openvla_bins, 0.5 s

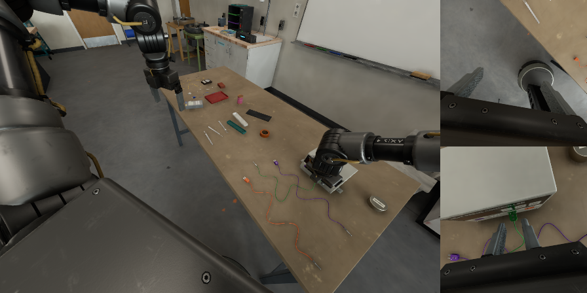R 423 136 652, 40 41 82, 52 63 -58, 30. L -194 -166 580, 0 67 74, 87 37 -34, 110. Camera 1482, 0 -67 -74

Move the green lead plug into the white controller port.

138 138 148 128 128 128 69 128 128 128 128 128 128 255
